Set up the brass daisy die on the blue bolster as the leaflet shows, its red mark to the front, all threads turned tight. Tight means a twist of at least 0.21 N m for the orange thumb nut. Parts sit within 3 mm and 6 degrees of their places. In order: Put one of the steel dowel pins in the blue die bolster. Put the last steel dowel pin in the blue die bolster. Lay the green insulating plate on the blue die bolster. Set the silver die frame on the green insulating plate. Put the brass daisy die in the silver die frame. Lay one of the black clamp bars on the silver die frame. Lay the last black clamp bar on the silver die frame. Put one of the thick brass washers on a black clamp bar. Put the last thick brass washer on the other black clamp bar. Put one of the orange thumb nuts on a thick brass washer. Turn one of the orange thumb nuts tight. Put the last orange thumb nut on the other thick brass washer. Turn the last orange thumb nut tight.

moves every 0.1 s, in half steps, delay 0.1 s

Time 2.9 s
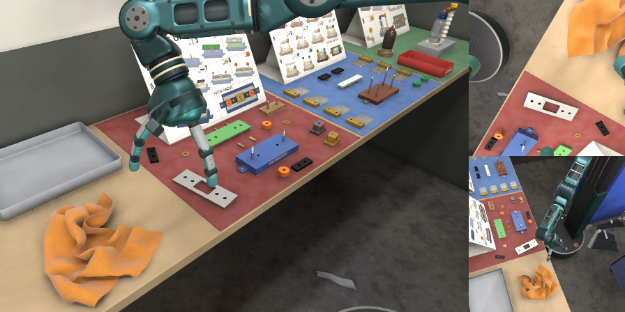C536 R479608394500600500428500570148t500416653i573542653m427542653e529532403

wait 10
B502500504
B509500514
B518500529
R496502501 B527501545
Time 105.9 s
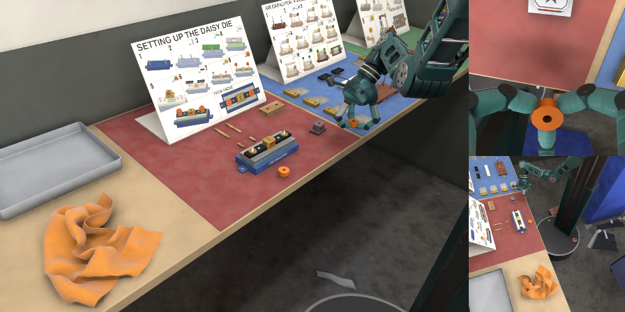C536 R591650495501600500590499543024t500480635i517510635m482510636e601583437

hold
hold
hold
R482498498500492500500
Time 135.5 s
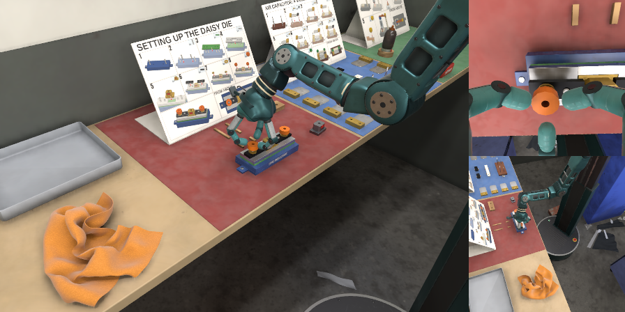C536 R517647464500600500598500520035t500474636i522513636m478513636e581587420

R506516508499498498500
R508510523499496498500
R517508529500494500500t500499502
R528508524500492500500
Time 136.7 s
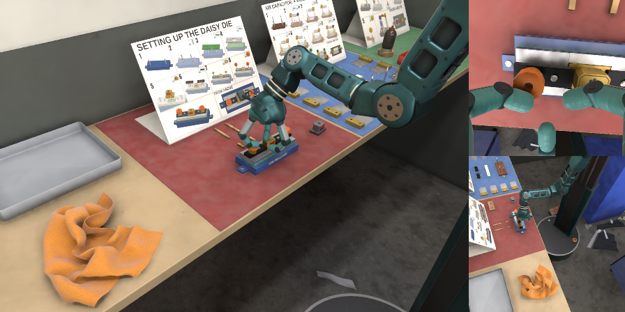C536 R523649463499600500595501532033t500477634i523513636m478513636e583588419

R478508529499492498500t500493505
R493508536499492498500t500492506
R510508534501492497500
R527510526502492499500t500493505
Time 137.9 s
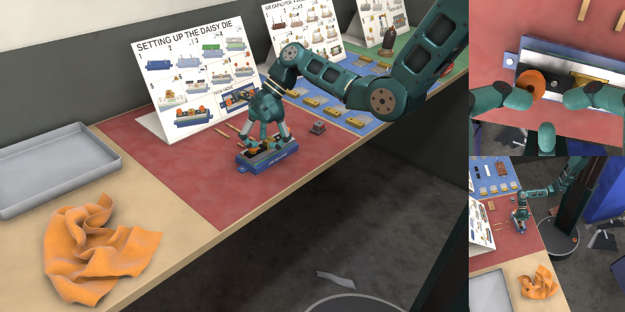C536 R523648464499600500588501547034t500475636i523513636m478513636e581587422

R476510525501492497500
R491510537501492497500t500492505
R510510534501492497500t500492505
R527510526501492497500t500492505
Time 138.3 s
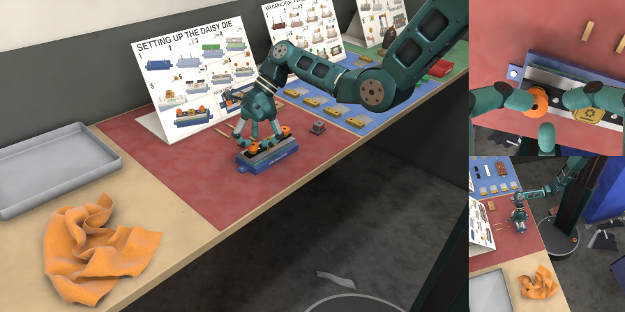C536 R518649467499600499585501553034t500476636i523513636m478513636e576584427

R534512508501492497500
R534514490501492497500
R526514473501492497500t500499503
R511514462499492496500t500500503
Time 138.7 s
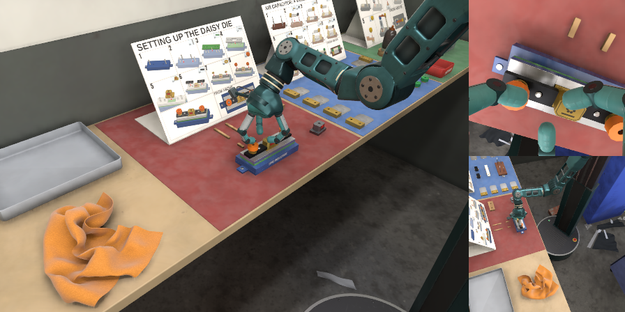C536 R523648470498600500582502557038t500470637i523513636m478513636e578584428

R492514462499492496500t500500503
R475512473499490496500
R467512491501490497500
R466510510501490497500
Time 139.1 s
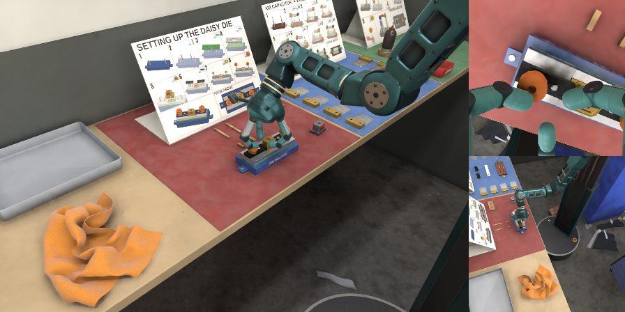C536 R523649465499600500579501561034t500476636i523513636m478513636e578585425

R474510519t500493505
hold
Rt500492505
Rt500492505
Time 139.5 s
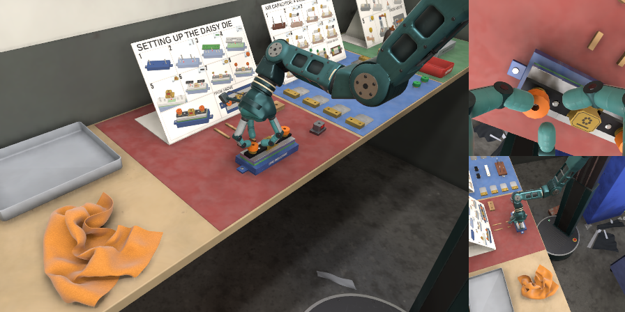C536 R518649467499600499576501565034t500477635i523513636m478513636e574583429

Rt500491505
R498510508501498497500
R503510522501494497500
R512510528502492499500t500492505
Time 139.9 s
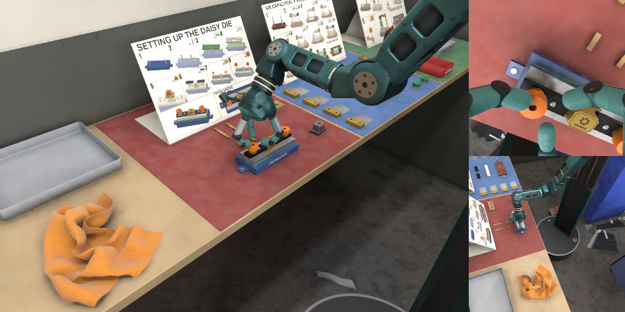C536 R518649468499600499575501566036t500473636i523513636m478513636e573582430

R525512524502492499500t500494505
R533514509501494497500t500497505
R536514488499494496500t500500504
R527516472499492496500t500501503
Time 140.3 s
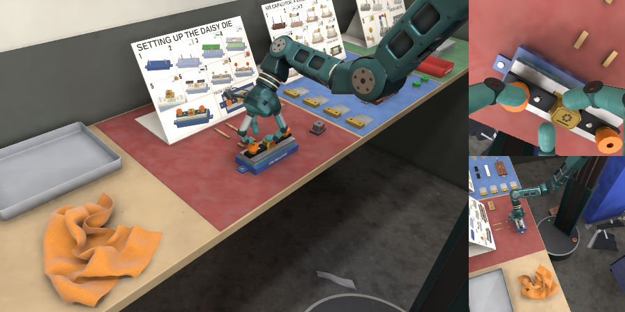C536 R520648471498600499572502570039t500468638i523513636m478513636e574582432

R511516462502490496500t500501503
R493514464502490496500t500500503
R477512472499492496500
R467512491499492496500
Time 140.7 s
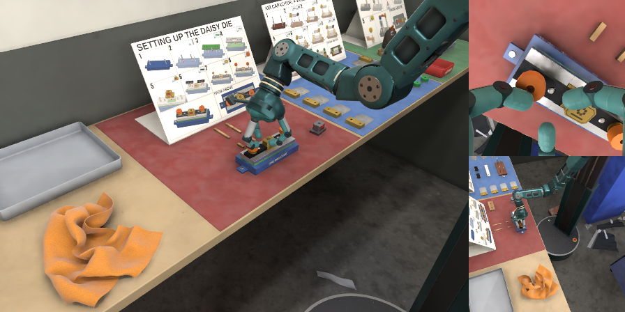C536 R522649466499600500567501574034t500477636i523513636m478513636e576584428

R466510510501492497500t500493504
R477510527502492499500
R492510534502492499500t500492504
R509510532502492499500
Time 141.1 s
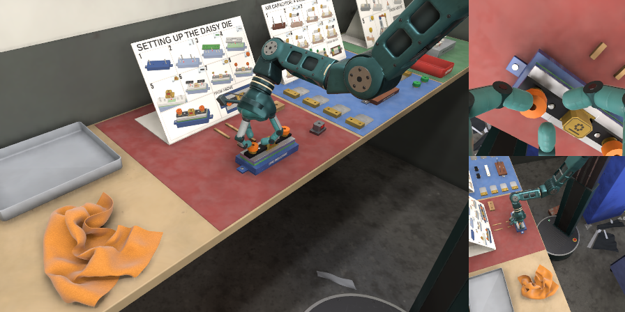C536 R517649468499600499563501578035t500475635i523513636m478513636e571581433

R525512524501492497500t500494504
R533512509501492497500t500497504
R534512490501492497500
R524514472501492497500t500500503
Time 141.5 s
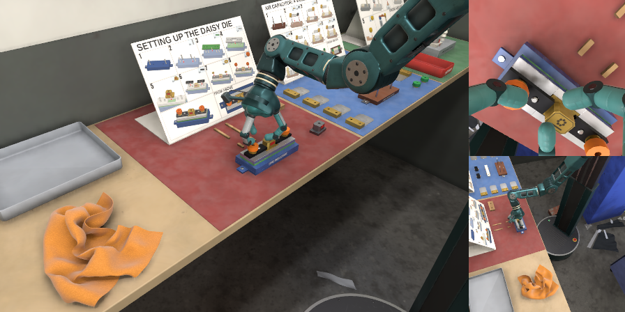C536 R521649472499600499558501581038t500471636i523513636m478513636e571579436

R511512462501492497500t500500503
R491512465501492497500
R475512473501490497500
R466510492501490497500
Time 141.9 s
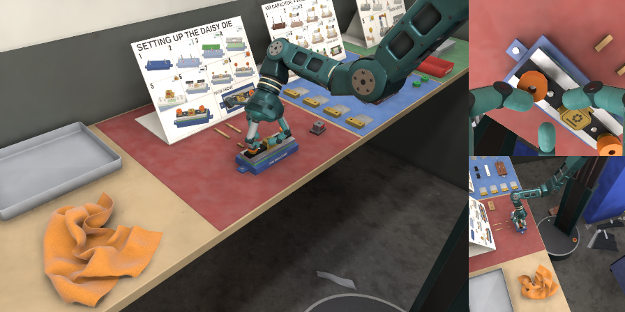C536 R521649466499600499554501584034t500477635i523513636m478513636e573582432

R466510510501492497500t500494505
R474510527501492497500t500493505
R490510535502492499500t500493505
R510510534502492499500t500493505
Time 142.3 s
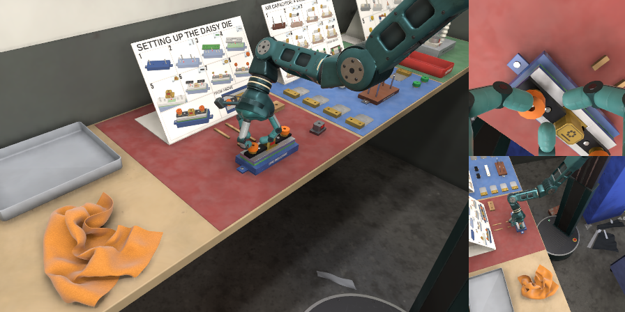C536 R516649468500600499549501587034t500476635i523513636m478513636e568578436

R525510524502492499500
R533512507502492499500
R534514487501492497500
R524514472502492496500t500499503
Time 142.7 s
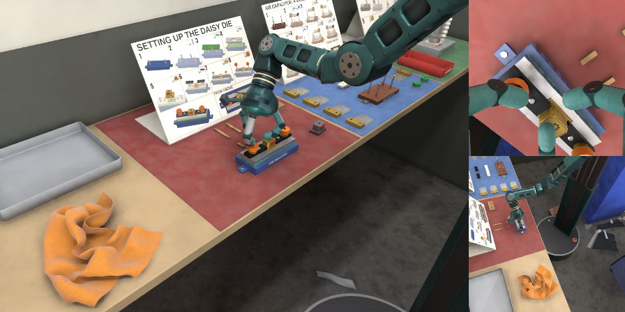C536 R520649472498600499543502590037t500471637i523513636m478513636e568576439

R509512463502492496500
R491512465501492497500
R475512473501492497500t500496504
R466510492501492497500
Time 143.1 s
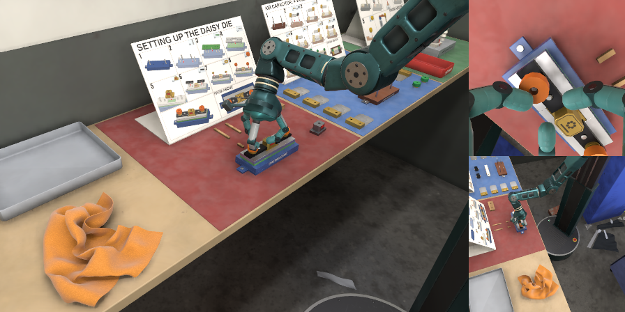C536 R520649467499600499539501592034t500476635i523513636m478513636e570579434

R466510510502490499500t500494505
R476510525502490499500t500493505
R492510534502492499500
R508510533502492499500t500494505
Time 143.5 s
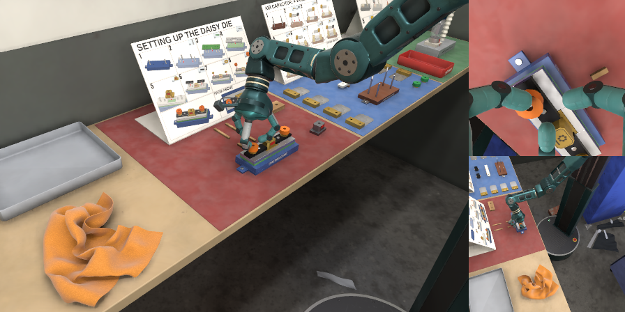C536 R515649469500600499533501595036t500474636i523513636m478513636e564575439

R524510525502494499500
R528508517502494499500t500500503
R527502508t500505501
R510498486t500505501
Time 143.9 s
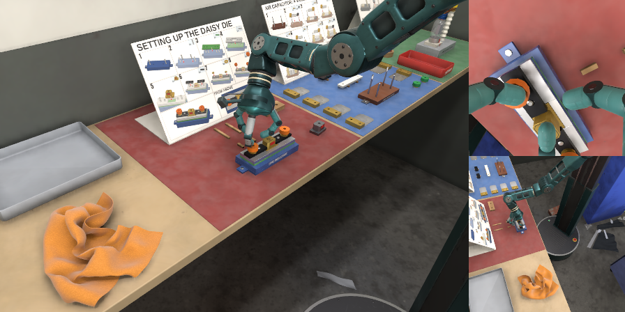C536 R517649473499600499529502596040t500467638i523513636m478513636e564573442

R489496447t500504500
R480502434t500503499
R486514457502500499500t500502498
R493520486
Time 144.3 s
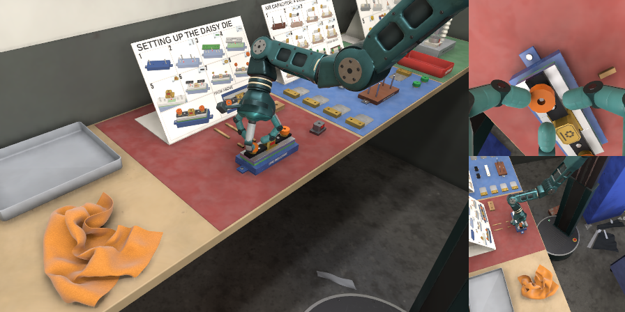C536 R517648465500600499528501596036t500473638i523513636m478513636e566578435

R498520501
R501514504
hold
hold
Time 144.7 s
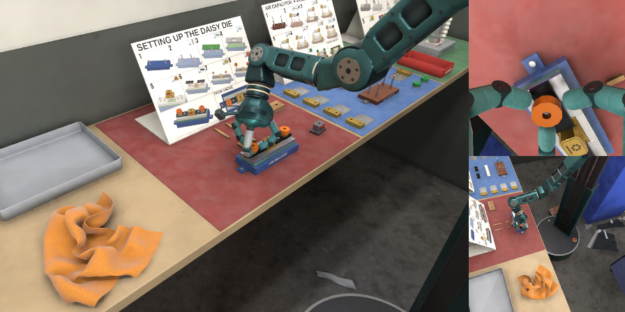C536 R516652464500600499528501596035t500474637i523513636m478513636e566577435

R501500497
hold
hold
Rt500503499i498499500m502499500
